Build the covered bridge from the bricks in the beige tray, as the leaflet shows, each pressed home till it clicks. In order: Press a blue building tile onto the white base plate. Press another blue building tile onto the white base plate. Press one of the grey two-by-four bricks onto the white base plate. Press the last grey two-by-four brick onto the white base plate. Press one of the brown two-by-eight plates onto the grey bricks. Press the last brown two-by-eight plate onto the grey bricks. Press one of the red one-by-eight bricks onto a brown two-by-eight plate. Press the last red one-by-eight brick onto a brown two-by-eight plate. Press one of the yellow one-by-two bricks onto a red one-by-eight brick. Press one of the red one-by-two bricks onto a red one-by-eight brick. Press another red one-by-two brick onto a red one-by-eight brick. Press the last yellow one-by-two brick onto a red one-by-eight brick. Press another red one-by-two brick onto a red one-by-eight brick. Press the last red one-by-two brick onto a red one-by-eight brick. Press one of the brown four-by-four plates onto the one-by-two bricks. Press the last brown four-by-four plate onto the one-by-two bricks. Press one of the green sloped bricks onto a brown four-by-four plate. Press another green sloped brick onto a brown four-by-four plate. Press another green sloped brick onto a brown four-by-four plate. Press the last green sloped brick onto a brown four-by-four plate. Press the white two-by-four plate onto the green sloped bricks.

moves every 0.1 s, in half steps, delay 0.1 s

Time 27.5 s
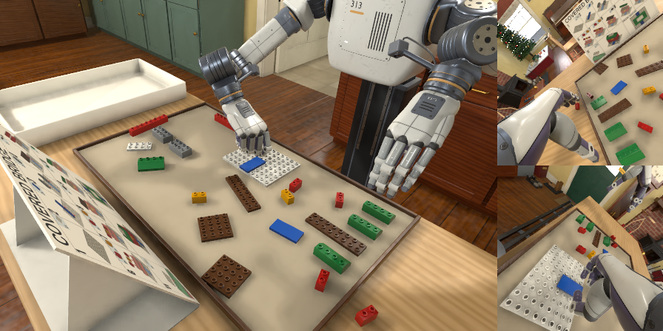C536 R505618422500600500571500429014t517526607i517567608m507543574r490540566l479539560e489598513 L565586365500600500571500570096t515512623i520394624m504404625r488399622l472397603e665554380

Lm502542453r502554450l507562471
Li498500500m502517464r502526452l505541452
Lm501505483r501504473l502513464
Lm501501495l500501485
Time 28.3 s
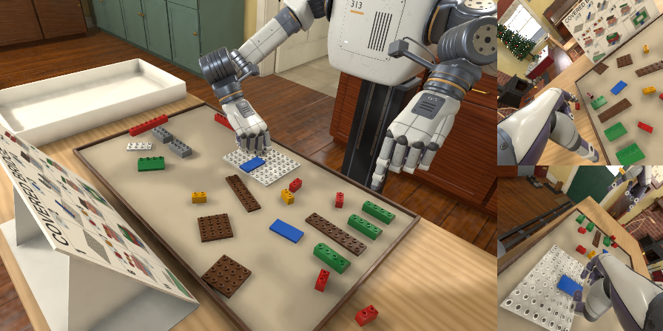C536 R504617423500600500571500429014t517526607i517567608m506543574r490540566l479539560e488597514 L564586365500600500571500570062t515506624i515402625m506456575r490460566l479462561e663554379

R461440540500528500500 L442540504500494500500t500490497i500513489
R451430553500544500500 L429548505500492500500t500488490i500514484
R443424562500554500500 L420554504500492500500t501487483i501511485
R438432569500556500500 L416556506500490500500i501509492
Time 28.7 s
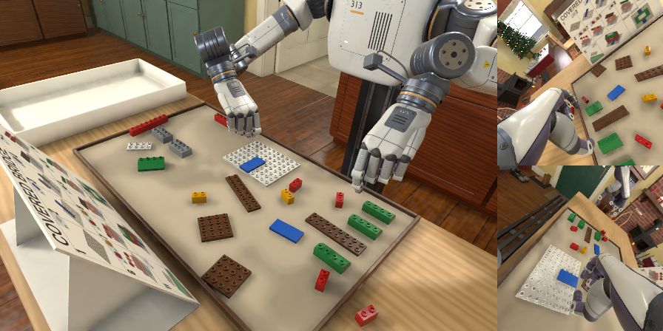C536 R496605431500600500554500416014t517526607i517567608m506543574r490540566l479539560e483594523 L552594366500600500568500573037t515490619i516420612m506456574r490460566l479461560e650560376

R431442576500556500500 L416556506500490500500t500491491i500503497
R425456581500556500500e483486580 L416556506497490500500t499497497i500504499
R422466584501556499500e490488582 L418558504497492500500t500497499
R423474585501556499500 L423556505499492501500i500501500
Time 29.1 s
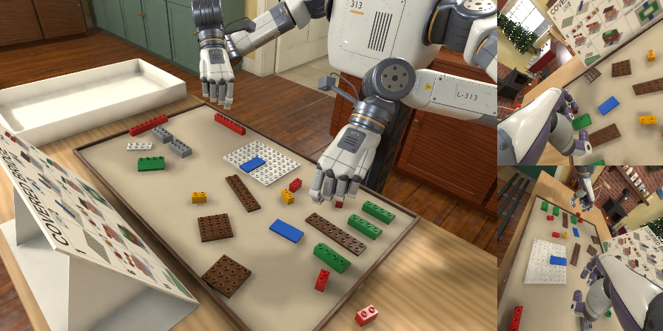C536 R482594446499600499518499402014t517526607i517567608m507543574r490540566l479539560e480591539 L536605367501600500563500577025t516481607i516426607m506456574r490460566l479461560e632567375

R422478587501558501500 L430554503500492500500t501495499i501504499m500500498r500500498l500500499
R420482588501558501500 L449550503500492500500t500499500i500502500m500501500r500501500l501500500
R420482588501556501500 L472544501t500497499i500504499m500500499r500500499l500500499e471516507
R420482588500556500500 L490532501t500501500i499498500m500500501r500500501l500500501e491506502
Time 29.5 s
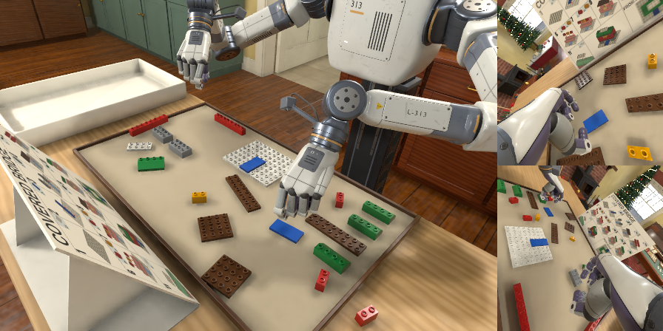C536 R467590464500600500478500402014t517526607i517567608m506543574r490540566l479539560e480587556 L524616367501600501559499580020t516479606i517430607m506457574r490460565l479461559e621572377

R422480587500556500500 L497516500e499504501
R431482576500548500500 L500506500
R447488558503534500500 Li500499501
R469494534503518500500
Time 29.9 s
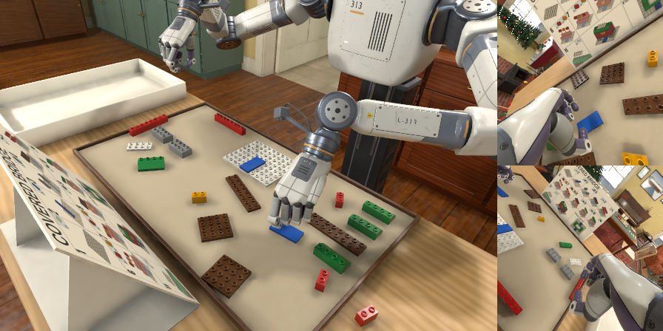C536 R452586480500600499446499416014t517526607i517567608m507543574r490540566l479539560e481582569 L523619367501600500559500581022t516479606i517428607m506457574r490460566l478461560e621572377

hold
R497500503
R500500500
hold
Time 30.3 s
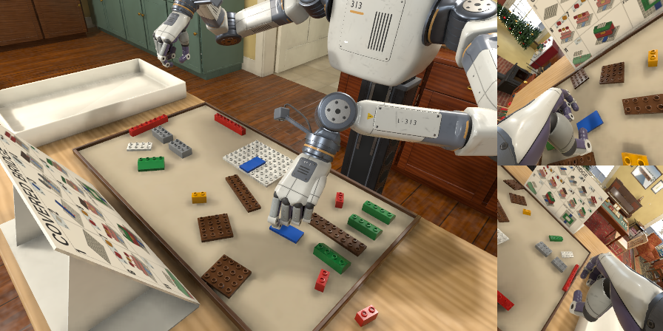C536 R450585483500600501442500419014t517526607i517567608m506543574r490540566l479539560e481581570 L523619367500600500559500581022t516479606i517427608m506457574r490460566l478461560e621572377

L500504500
L501518499
L501534499500498500500
L503542500
L503540500
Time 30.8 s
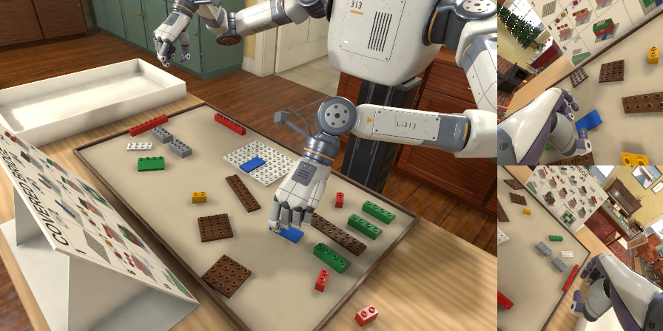C536 R450585483500600501442500419014t517526607i517567608m507543574r490540566l479539560e481581570 L523624367501600500559500581022t516479606i517427608m506457574r490460566l478461560e621575378

L503532497
L501522499
L500510500
hold
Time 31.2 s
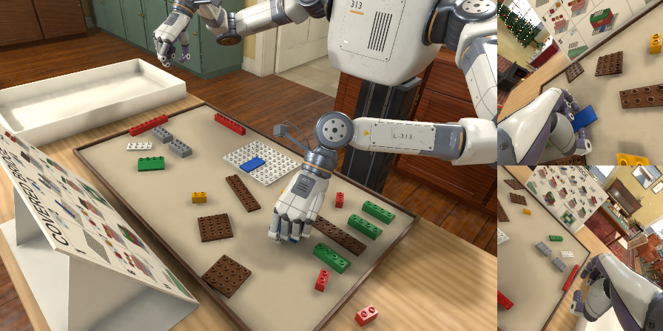C536 R450585483500600501442500419014t517526607i517567608m507543574r490540566l479539560e481581570 L524629367500600500559500581022t516479606i517427608m506457574r490460566l478461560e621577379

L500502500
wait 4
L501502499
hold
hold
L501504499t500495500i500505500
L501506499
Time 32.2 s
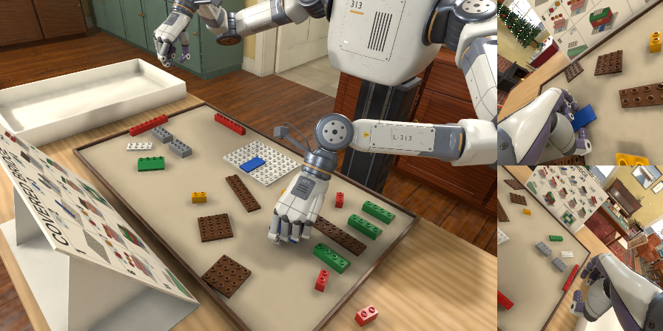C536 R450585483500600501442500419014t517526607i517567608m506543574r490540566l479539560e481581570 L524630367500600500559500581021t516478606i517428608m506457574r490460566l478461560e622577379

Lt501496500
L501504501500500500500t501499500i501505500
Lt500501500i500502500l500500499
Lt500498499i501503499m500500498r500500498l500500498
Lt500495498i501504498m500500497r500500497l501500497
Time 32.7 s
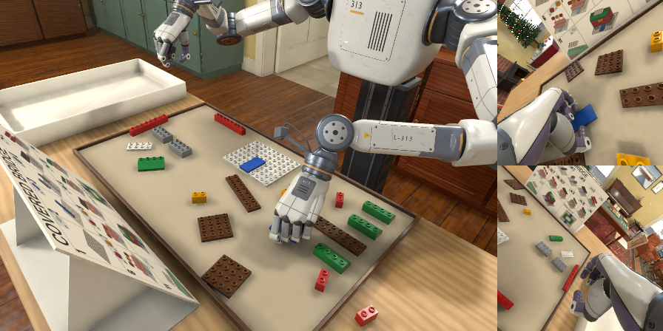C536 R450585483500600501442500419014t517526607i517567608m506543574r490540566l479539560e481581570 L524630367500600500558500581017t517476606i517433607m506457574r490460566l478461560e622577379

Lm500500497r500500497
Lt500494499i500506499m500500497r500500497l501499497
Lm500500497r500500497
Lm500500497r500500497l500500498
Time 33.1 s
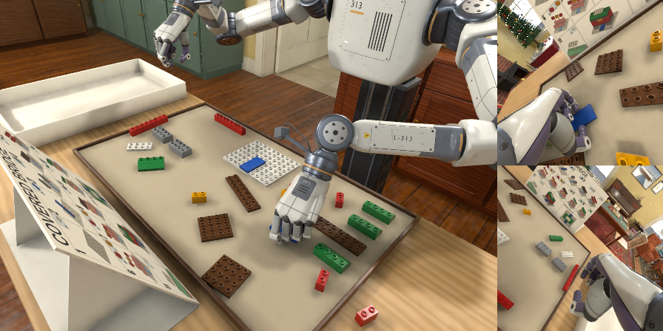C536 R450585483500600501442500419014t517526607i517567608m507543574r490540566l479539560e481581570 L524630367500600500559500581015t517475606i517432607m506456570r490460562l479460556e622577379

Lm500500497r500500497l500500498
hold
Lm500500497r500499497l500499498
hold
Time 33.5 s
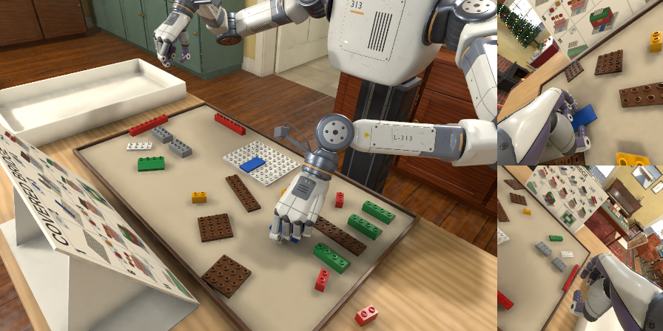C536 R450585483500600501442500419014t517526607i517567608m507543574r490540566l479539560e481581570 L524630367500600500559500581015t517475607i517433607m506456566r490460558l479460553e622577379

Lm500500497l500499498
hold
Lm500499498r500499499
hold
L500498500
L500490500r499498499l500499499
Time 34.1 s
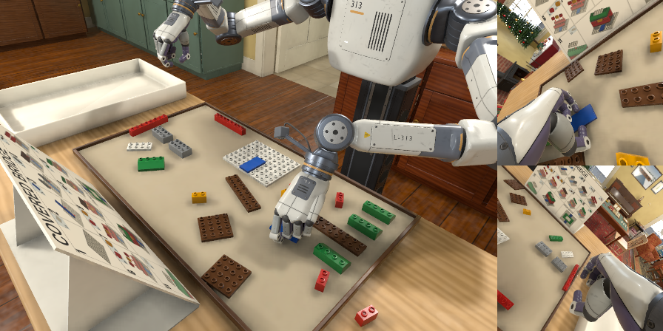C536 R450585483500600501442500419014t517526607i517567608m507543574r490540566l479539560e481581570 L524630367500600500559500581016t517475607i517433607m506455563r490458556l478459551e622577379

L500474500500502500500
L500460503500508500500
L496452517500524500500e512472489
L494452535500540500500e516470488
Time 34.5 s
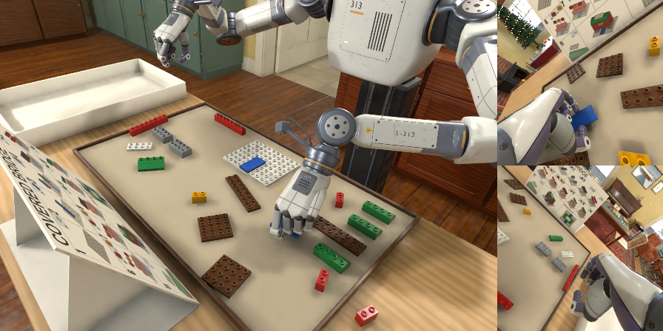C536 R450585483500600501442500419014t517526607i517567608m507543574r490540566l479539560e481581570 L524624367500600500561500579016t517475607i517433608m506455563r490457556l478458551e623574378

L493468561500554500500e519478491
L492488577500560500500
L491500589500566500500
L491502589501566501500
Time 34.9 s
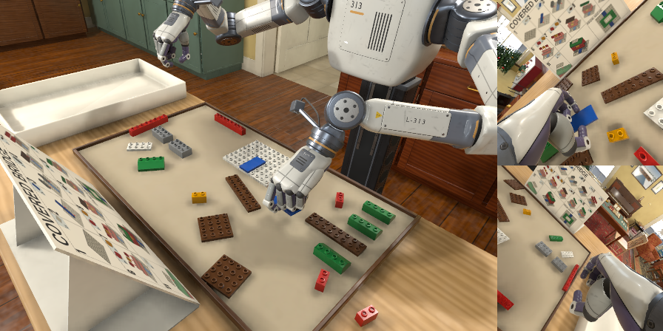C536 R450585483500600501442500419014t517526607i517567608m507543574r490540566l479539560e481581570 L522619380500600499586500552016t517475607i517433608m506455563r490457556l478458551e626571377

L490502590503566500500
L490504590503564500500
L490504590500564500500
L491504589500564500500e476492500
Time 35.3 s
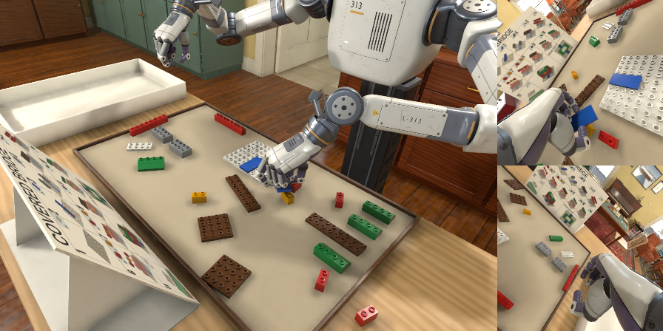C536 R450585483500600501442500419014t517526607i517567608m507543574r490540566l479539560e481581570 L521620397500600500600500509016t517475607i517433608m506455563r490457556l478458551e624572377

L488502589500564500500
L488502589503564500500
L490502590503564500500
L490502587500564500500
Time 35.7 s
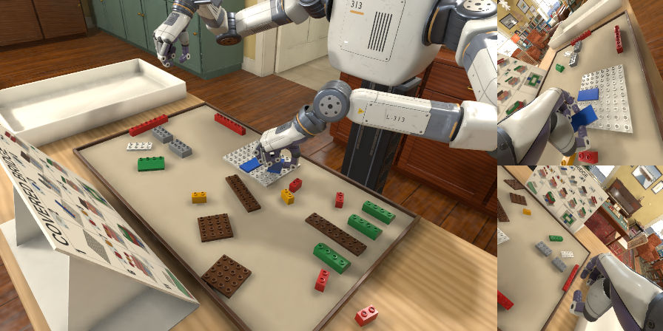C536 R450585483500600501442500419014t517526607i517567608m507543574r490540566l479539560e481581570 L519620415500600500594500466016t517475607i517433608m506455563r490457556l478458551e617571378

L491502583500560500500
L492504572500552500500
L495510551500536500500
L497516532500520500500
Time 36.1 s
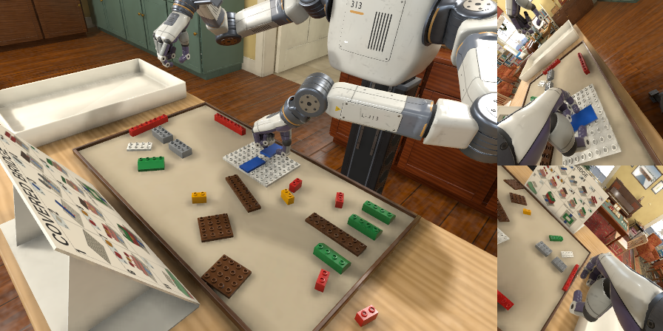C536 R450585483500600501442500419014t517526607i517567608m506543574r490540566l479539560e481581570 L517621431500600499574500433016t517475607i517433608m506455563r490457556l478458551e607573381

L498516515
L500512506
hold
hold
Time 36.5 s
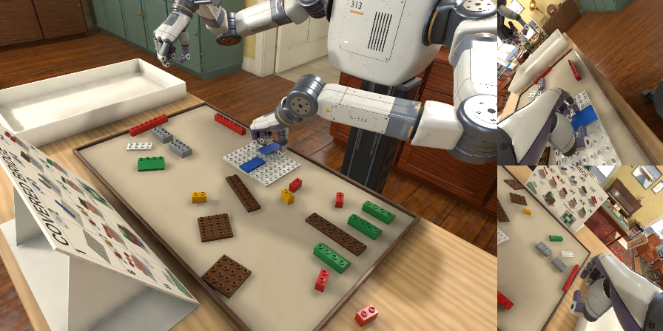C536 R450585483500600501442500419014t517526607i517567608m507543574r490540566l479539560e481581570 L517624434500600499571500429016t517475607i517433608m506455563r490457556l478458551e606574381

hold
L500512500501502499500
L501522499503502497500
L501524499504502496500
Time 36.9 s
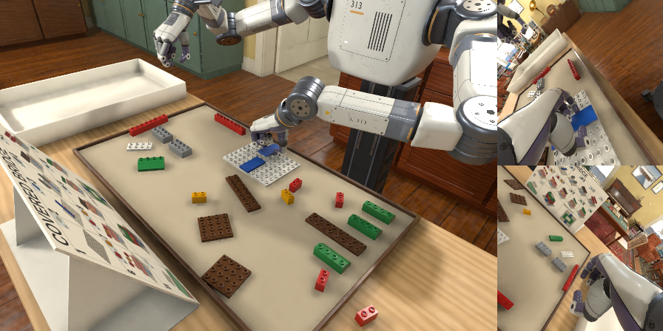C536 R450585483500600501442500419014t517526607i517567608m506543574r490540566l479539560e481581570 L517626434501600500570500429016t517475607i517433608m506455563r490457556l478458551e606575382

L500518497
L497510497
L496508496
hold
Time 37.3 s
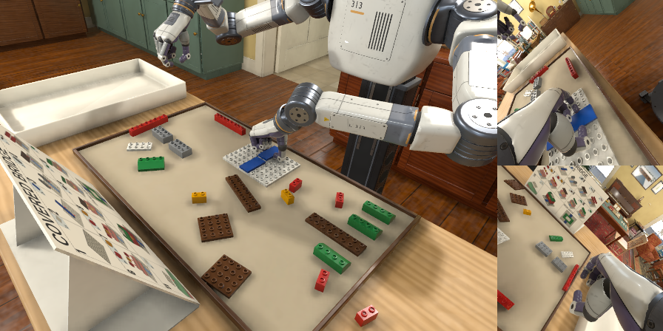C536 R450585483500600501442500419014t517526607i517567608m506543574r490540566l479539560e481581570 L517627433502600502570500428016t517475607i517433607m506455563r490457556l478458551e606576382

L495508494
hold
hold
hold
hold
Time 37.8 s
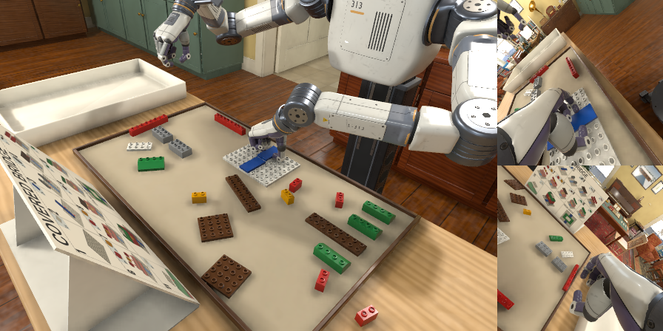C536 R450585483500600501442500419014t517526607i517567608m506543574r490540566l479539560e481581570 L516627433502600501570500428016t518475606i517433608m506455563r490457556l478458551e605576382

hold
L499506493
L499504493
L498504491501502499500
L498504491
hold
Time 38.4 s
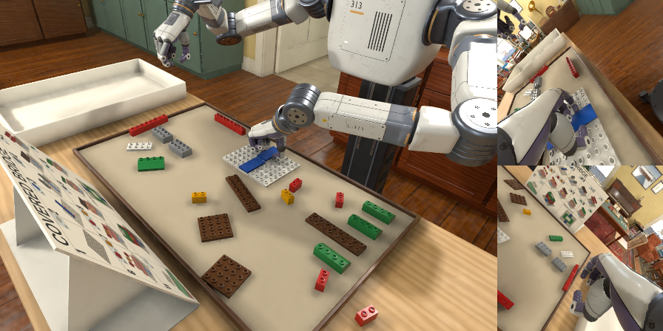C536 R450585483500600501442500419014t517526607i517567608m507543574r490540566l479539560e481581570 L516627432502600502569500428016t518475606i517432608m506455563r490457556l478458551e605576382

L500504494
hold
Lt498495498i501507497
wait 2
L500502494
L499502493499502499500
L499502490
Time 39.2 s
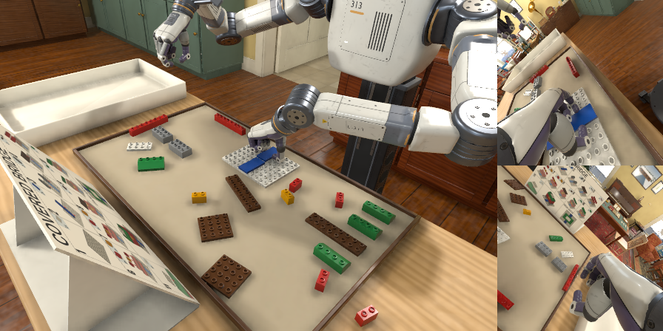C536 R450585483500600501442500419014t517526607i517567608m507543574r490540566l479539560e481581570 L516627432502600502569500428016t517475606i517432608m506455563r490457556l478458551e605576382

L499502493500502500500
hold
hold
hold
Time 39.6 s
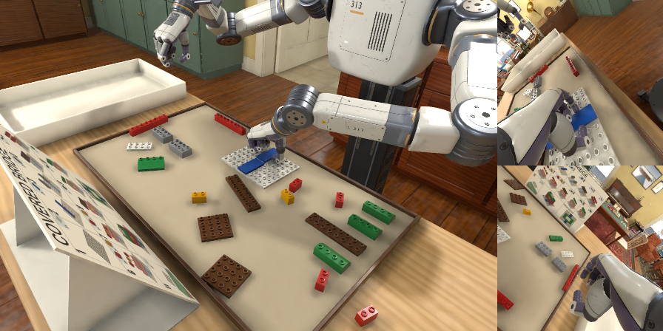C536 R450585483500600501442500419014t517526607i517567608m506543574r490540566l479539560e481581570 L516627431503600502568500427016t517475606i517432608m506455563r490457556l478458551e605576382

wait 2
L499502496500502500500
hold
L497502494
L497502494
hold
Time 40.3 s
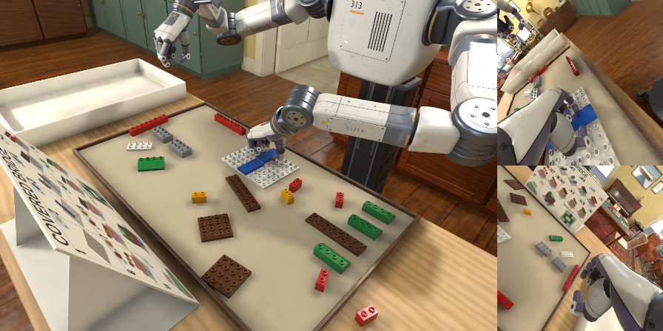C536 R450585483500600501442500419014t517526607i517567608m507543574r490540566l479539560e481581570 L516627430503600502568499426016t517475606i517432608m506455563r490457556l478458551e605576382

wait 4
L500502497
L499502496
L497502494
L497502494
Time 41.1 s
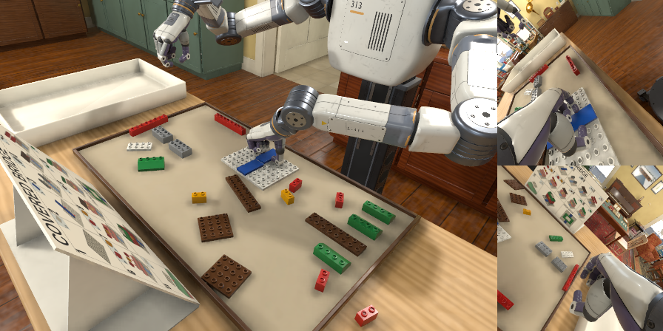C536 R450585483500600501442500419014t517526607i517567608m506543574r490540566l479539560e481581570 L515627430503600502568499426016t517475606i517432608m506455563r490457556l478458551e605576382

hold
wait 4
L500502497
L499502496500502500500
L497502494
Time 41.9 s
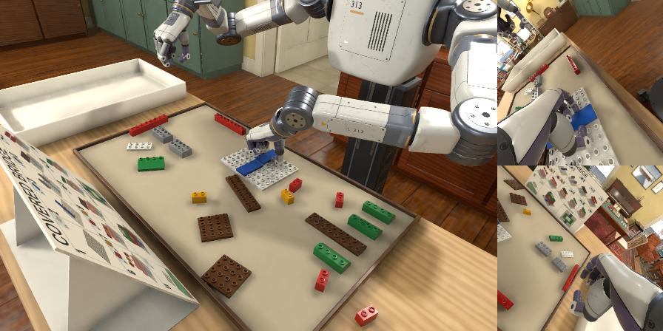C536 R450585483500600501442500419014t517526607i517567608m506543574r490540566l479539560e481581570 L515627429503600502568499426016t517475606i517432608m506455563r490457556l478458551e605576382

L499502496
L499502496
hold
hold
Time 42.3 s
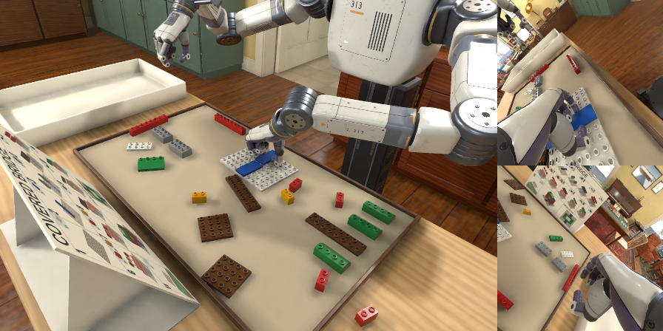C536 R450585483500600501442500419014t517526607i517567608m507543574r490540566l479539560e481581570 L515627428503600502567499426016t517475606i517432608m506455563r490457556l478458551e605576382

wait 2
L500502497
L499502496
hold
L497502494500502500500
hold
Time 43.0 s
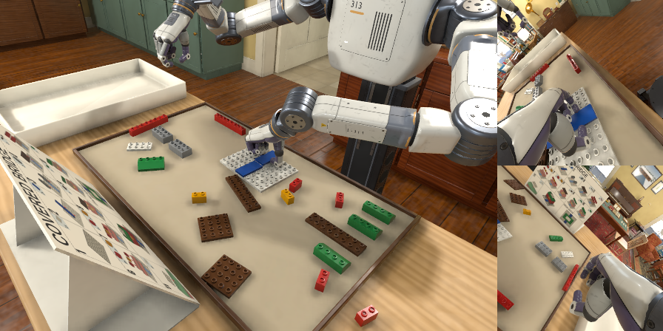C536 R450585483500600501442500419014t517526607i517567608m507543574r490540566l479539560e481581570 L515627428503600502567499426016t517475606i517432608m506455563r490457556l478458551e605576383

hold
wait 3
L499502501t498495498
L497502503
L496504501500498500500
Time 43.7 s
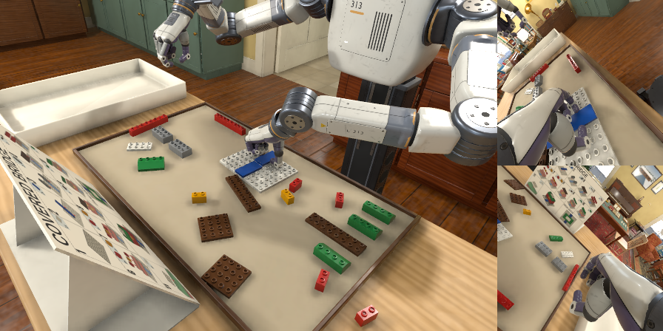C536 R450585483500600501442500419014t517526607i517567608m507543574r490540566l479539560e481581570 L515627427503600501566499425016t516475606i517432608m506455563r490457556l478458551e605576383

L496504498
L499502496500502500500
L502502493500506500500e500494497
L505502493500500500500
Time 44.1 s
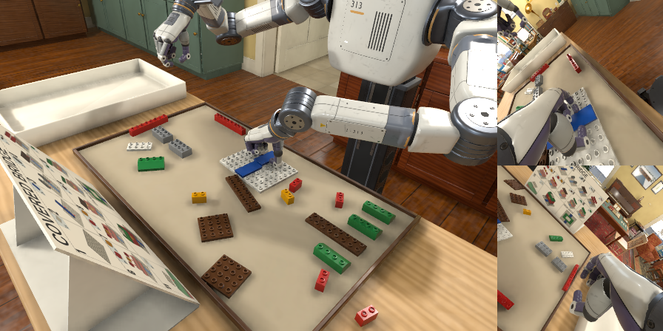C536 R450585483500600501442500419014t517526607i517567608m507543574r490540566l479539560e481581570 L514627427503600501566499425016t516474606i517432608m506455563r490457556l478458551e605576383

L506502497501492501500
L504502502501498501500
L504502504500508500500
L500502506500506500500
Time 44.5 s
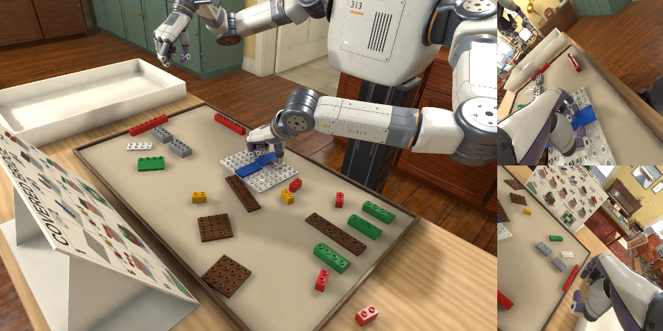C536 R450585483500600501442500419014t517526607i517567608m507543574r490540566l479539560e481581570 L515627427502600501566500425016t516474606i517432608m506455563r490457556l478458551e605576382

L495502507501496499500
L496502504
L497502500500500500500
hold
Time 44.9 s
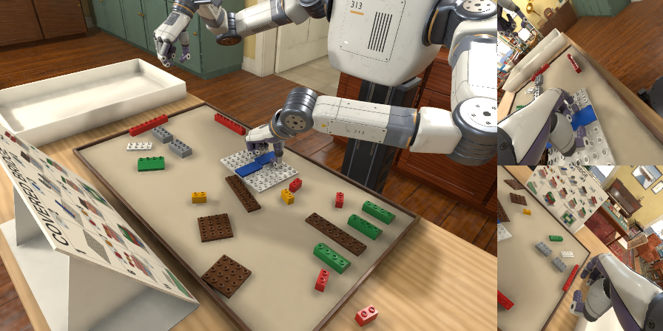C536 R450585483500600501442500419014t517526607i517567608m507543574r490540566l479539560e481581570 L515627427502600502567500426016t515474606i517432608m506455563r490457556l478458551e605576382

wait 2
Lt500498499i501504498
L499500499t500501500i500501500
L499498499t500502500i500498500
L501494499t500503500
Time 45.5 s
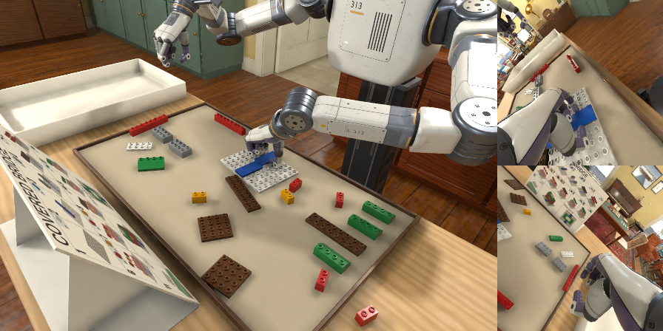C536 R450585483500600501442500419014t517526607i517567608m507543574r490540566l479539560e481581570 L515627427502600501566500425017t515475606i517432608m506455563r490457556l478458551e605576382

L504484499499500501500i500498500
L507472499497500506500t500501500m500500501r500501501l500501501
L506476500t501500500m500501505r500502504l500502503
Lm500502507l501503504
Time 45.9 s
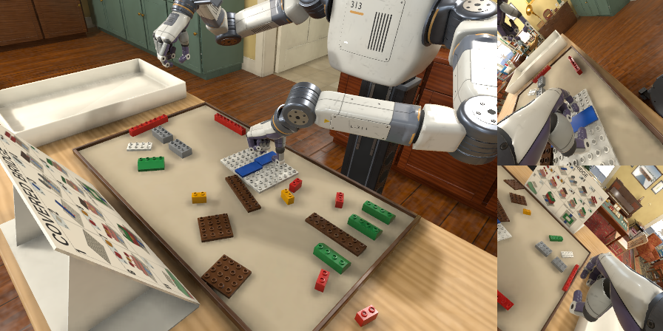C536 R450585483500600501442500419014t517526607i517567608m507543574r490540566l479539560e481581570 L515623427500600500567500425020t515477606i517430608m506456564r490458557l478459552e607574381

Lm500501507r500501506l501502506
Lm500500506
Lm500499504l501500503
L500502500t501490500i500505500m500499503r500501504l501500503
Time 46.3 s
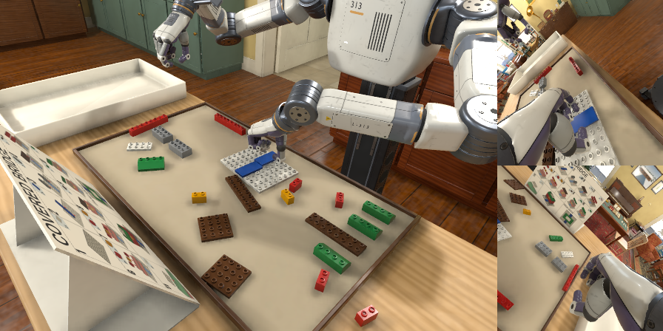C536 R450585483500600501442500419014t517526607i517567608m506543574r490540566l479539560e481581570 L515623427500600500567500425019t516477606i517430608m506457573r490459563l478461557e607574381

L500504500m500500502
Lt501493500i500505500
L500504500t501501500i501505500
L500506500t500502500i500505500
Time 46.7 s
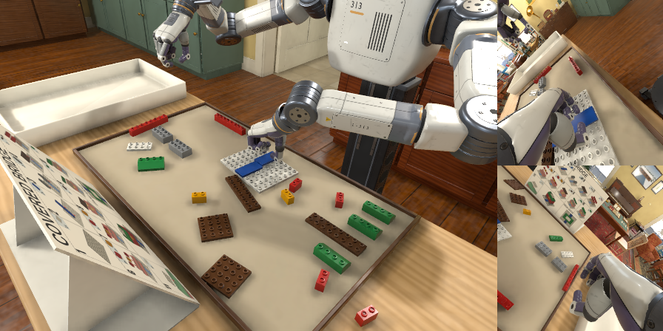C536 R450585483500600501442500419014t517526607i517567608m506543574r490540566l479539560e481581570 L515624427500600500567500425008t517469606i518435608m506457574r490460566l479461560e607574381

L500508500t500501500
L500514500t500497500i500502500
L500526500t500498499i500503499m500500499
L500534500t500498500i500501500m500499500
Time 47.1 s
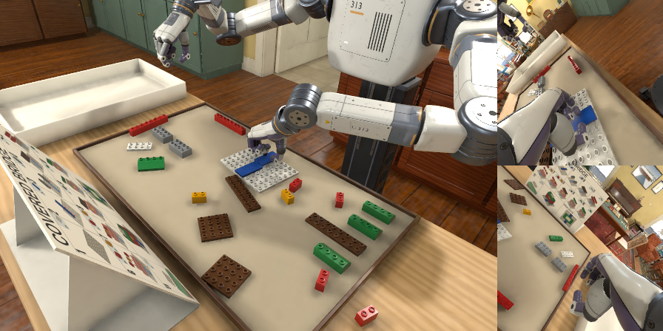C536 R450585483500600501442500419014t517526607i517567608m506543574r490540566l479539560e481581570 L515626427499600500567501425005t517468606i518440607m506457574r490460566l479461560e607575382

L503542500t500499500i500502500m500500499r500500499l500500499
L504548499t500497500i500503500m500500497r500500497l500500497e500512506
L504550499499502496500t501496500i501504500l501500497
L506550497i500503502m500500497r500500497
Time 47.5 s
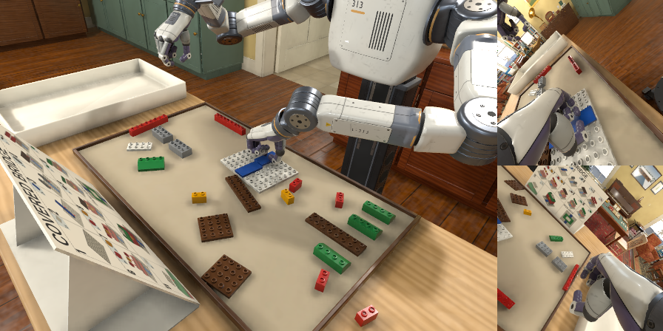C536 R450585483500600500442500419014t517526607i517567608m507543574r490540566l479539560e481581570 L514627428498600501567502425000t517464602i519442602m506457571r490460564l479461557e606575382

Lt501500503m500500497r500500497l501499497
R496502496500500500500 Lm500500497
L510546493i499499505m500500497r500500497l500500498
Li499498505m500500497r500499497l500500498
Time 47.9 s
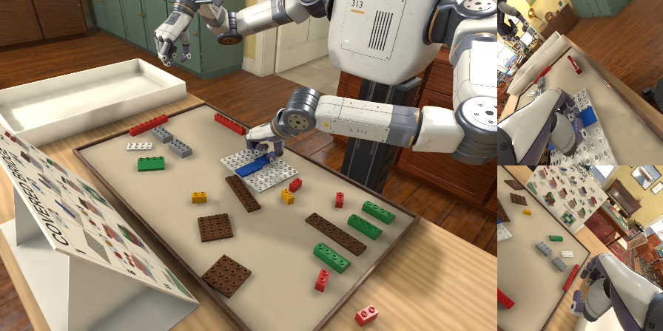C536 R450585483499600500442500419014t517526607i517567608m507543574r490540566l479539560e481581570 L514627428498600501566502425000t517462601i520444601m506457568r490460560l479460555e606576382

L510540493i499499504r500500498
L510512493t501503504i499497504m500500501r500500501l500499500
L510478493t500507505i498493505m500501504r500501503l500500503
R499500496 L507458496t500510505i498490505m500500507r500500506l500501503
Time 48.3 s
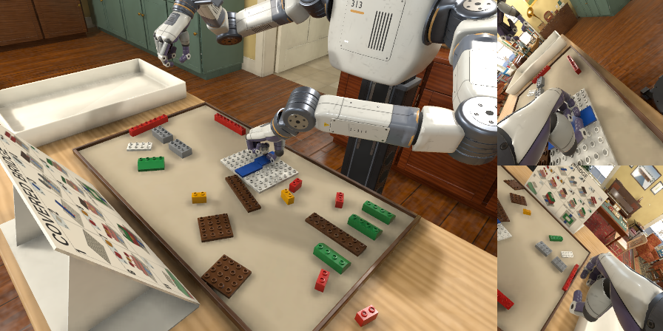C536 R449586483500600500442500419014t517526607i517567608m506543574r490540566l479539560e481581570 L515626427500600500566500425000t518464604i519441604m507457568r490460560l479460554e606575382

L501446499t499509503i498491503l500500502
L501462501t500506502i499495502m500499504l500500502
L500480500t500503501r500500502
Ll500500502
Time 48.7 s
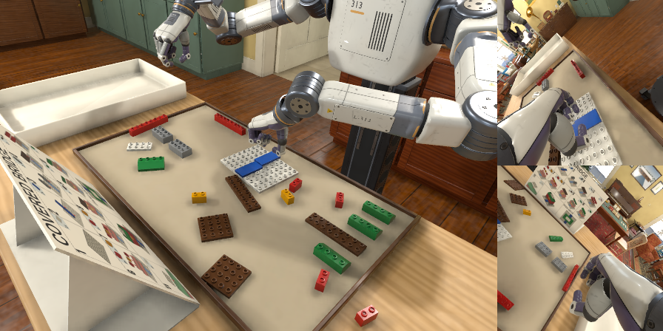C536 R450585483500600500442500419014t517526607i517567608m507543574r490540566l479539560e481581570 L516618427500600500566500425014t517473607i517432608m507456574r490460565l478460557e606572381

Lr500500501
L500500500l501500501
Ll501500501
hold
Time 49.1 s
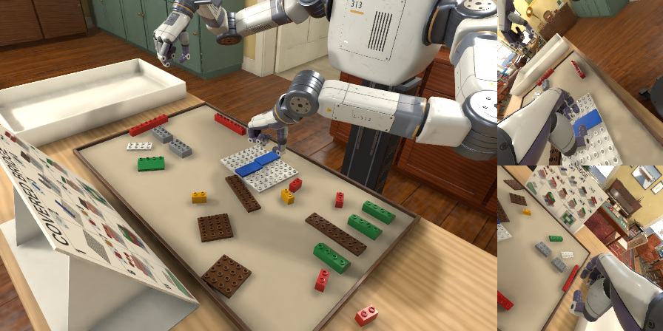C536 R450585483500600500442500419014t517526607i517567608m507543574r490540566l479539560e481581570 L516618427500600500566500425014t517474607i517432608m507456574r490460566l479460559e606571380

L499504499t499506501i499494500
L499512499
L500520500500502500500t499505500
L499526501t500502499
L497528500500502500500
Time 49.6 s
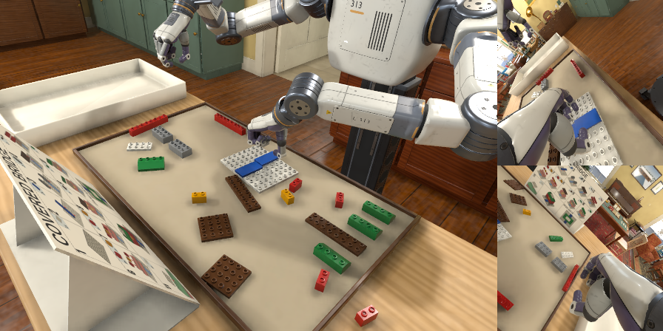C536 R450585483500600500442500419014t517526607i517567608m507543574r490540566l479539560e481581570 L515621427500600500566500424023t516479607i516427608m507456574r490460566l479460559e606573381

L497528500500504500500t500500499
L499524501
L500518500
L500510500
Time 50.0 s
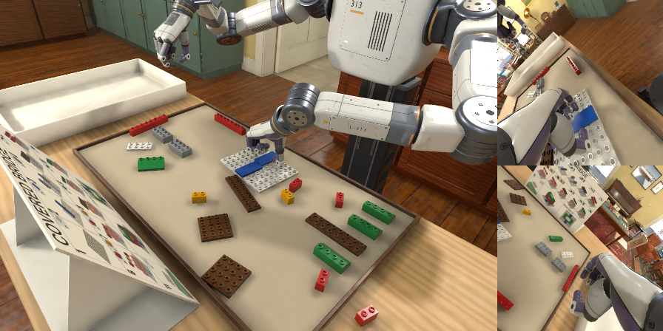C536 R450585483500600500442500419014t517526607i517567608m507543574r490540566l479539560e481581570 L515626427500600500564500423023t517479606i516426608m507456574r490460566l479460559e606575382

L500506500
hold
hold
hold
